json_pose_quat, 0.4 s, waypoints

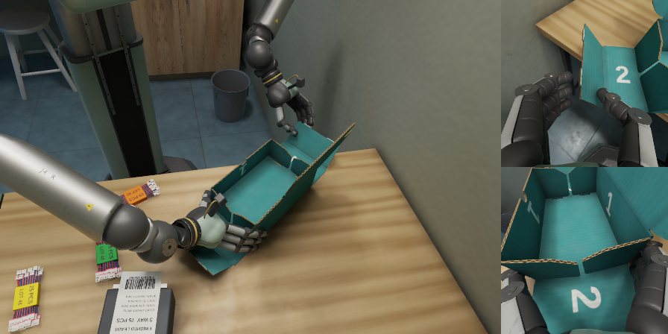R 574 -4 828, -3 84 -53, 100 5 2, 126, tips 0 -90 134, 23 79 143, 0 78 144, -23 77 143. L 448 329 844, 76 12 -64, 16 -99 0, 36, tips 0 27 145, 23 -26 146, 0 -26 147, -23 -26 147. Base. Camera 868 -277 1515, -44 45 -77, 63 77 9
{"right": {"position": [0.574, -0.004, 0.828], "rotation": [0.344, -0.600, -0.638, -0.338], "gripper": 0.126, "thumb": [0.000, -0.090, 0.134], "index": [0.023, 0.079, 0.143], "middle": [0.000, 0.078, 0.144], "ring": [-0.023, 0.077, 0.143]}, "left": {"position": [0.448, 0.329, 0.844], "rotation": [0.033, -0.904, -0.072, -0.421], "gripper": 0.036, "thumb": [0.000, 0.027, 0.145], "index": [0.023, -0.026, 0.146], "middle": [0.000, -0.026, 0.147], "ring": [-0.023, -0.026, 0.147]}, "base": [0.000, 0.000, 0.000]}

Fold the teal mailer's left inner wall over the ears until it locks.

{"right": {"position": [0.571, -0.005, 0.824], "rotation": [0.347, -0.602, -0.638, -0.332], "thumb": [0.000, -0.076, 0.142], "index": [0.023, 0.068, 0.147], "middle": [0.000, 0.066, 0.148], "ring": [-0.023, 0.071, 0.146]}, "left": {"position": [0.456, 0.311, 0.841], "rotation": [0.033, -0.904, -0.075, -0.420], "gripper": 0.027, "thumb": [0.000, 0.023, 0.145], "index": [0.023, -0.021, 0.146], "middle": [0.000, -0.021, 0.147], "ring": [-0.023, -0.021, 0.147]}}
